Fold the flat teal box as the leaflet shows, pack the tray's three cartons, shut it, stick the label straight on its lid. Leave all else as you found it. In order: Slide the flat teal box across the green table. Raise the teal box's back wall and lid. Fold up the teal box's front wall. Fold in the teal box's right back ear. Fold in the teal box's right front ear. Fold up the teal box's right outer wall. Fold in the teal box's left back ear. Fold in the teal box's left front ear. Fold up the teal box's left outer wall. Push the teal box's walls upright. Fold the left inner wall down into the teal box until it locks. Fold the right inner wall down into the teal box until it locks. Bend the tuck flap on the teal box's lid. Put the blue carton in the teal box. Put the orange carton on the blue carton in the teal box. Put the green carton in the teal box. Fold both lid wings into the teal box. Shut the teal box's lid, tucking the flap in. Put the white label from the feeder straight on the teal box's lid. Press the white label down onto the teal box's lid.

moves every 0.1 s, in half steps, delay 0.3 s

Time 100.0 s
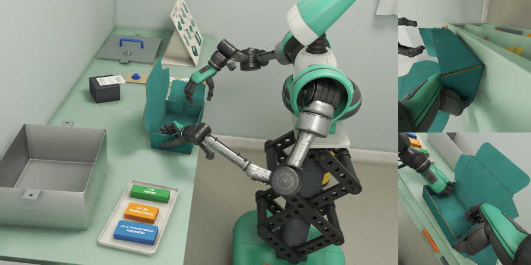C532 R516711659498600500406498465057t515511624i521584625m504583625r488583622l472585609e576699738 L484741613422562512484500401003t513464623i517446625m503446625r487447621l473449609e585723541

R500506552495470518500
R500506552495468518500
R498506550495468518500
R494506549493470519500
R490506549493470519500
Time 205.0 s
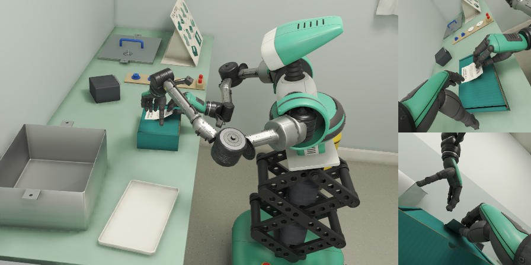C532 R488724647412547501453412500000t515543624i521555625m504554625r488551621l473552609e552720732 L477715620502600495533495406096t515511623i521396624m504396625r487395621l472397603e537694543

L502524569
L502534577
L501542553
L500542520
L500536502
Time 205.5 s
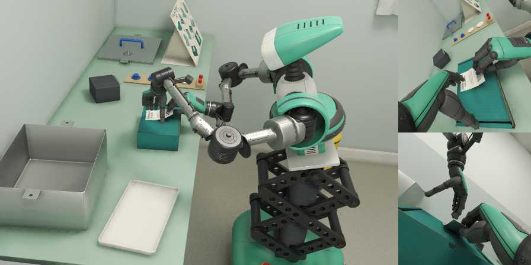C532 R488723647412547501453412500000t514543624i521554625m504555626r488551621l473552609e552720732 L477720633502600495533495406096t515511623i521396624m504396625r487395621l472397603e533696551

L502530498
L502522498
L502526498
Lm500499501
hold
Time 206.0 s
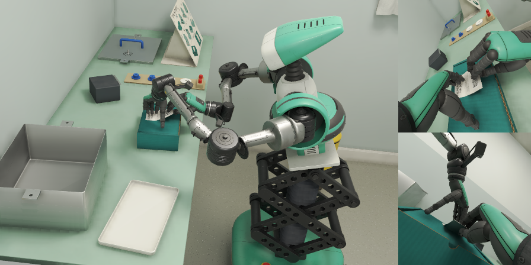C532 R488723647412547501453412500000t514542624i521554625m504555626r488551621l473552609e552720732 L477727635501600497533497406096t515511623i521396624m504396624r487395621l472397603e533700551

hold
R500498500t500504499i500497499m500498499 L500522498m500499502
Rt500499500i500499500m500499500 L500524498
R500496500i500501500m500501500r500501500l500501500 L500528498i499500500m500498502e497496505
Rt500499500i500502500m500502500r500502500l500502500 L500530498
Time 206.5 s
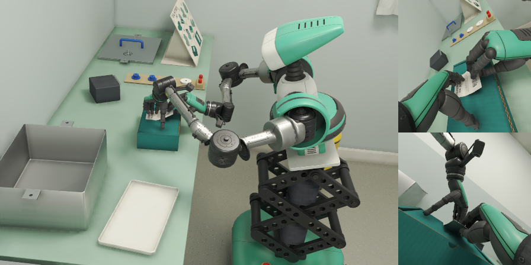C532 R488723647412547501453412500000t514542624i521554625m504554626r488551621l473552609e552720732 L477727635499600499533499406096t515511623i521396624m504396624r487395621l472397603e533701550

R498496500t500499500i500503500m500504500r500503500l500503500 L500532498i499501500
Rt500498499i500504500m500504500r500504500l500504500 Li500500501m500498503
Rt501492499i500507500m500506500r500509500l500509500 L500532498m500497503
R498498502498500500500t501492499i500505500l500507500
R500496502t502493500l500506500
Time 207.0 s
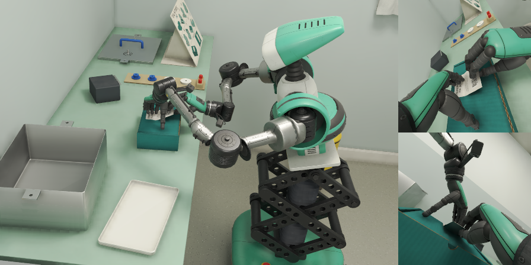C532 R488723647412547501453412500004t514538625i521557625m503558626r488554621l473555609e552720732 L477727635498600500533501406096t515511623i520396624m504396624r487395621l472397603e534700549

R504496501r500502501l499504500
R508498500
R510498500t501501499 L500534500
R514498499 Lm499496502
R518496498t500503499
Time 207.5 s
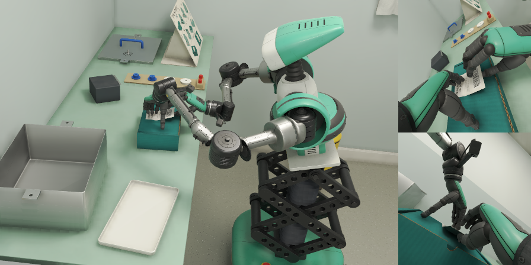C532 R488722647412547501453412501019t515528625i521561625m503562626r488562622l473564609e552720732 L477727635498600501533501406096t515511623i521396625m505397625r487395621l472397603e534700549

R526494499
R537492500t500504499 Lm498495502
R542480514t501504499e508490517
R542466532 Lm496500502
R504464558500498492500t500501500 Lm496502502
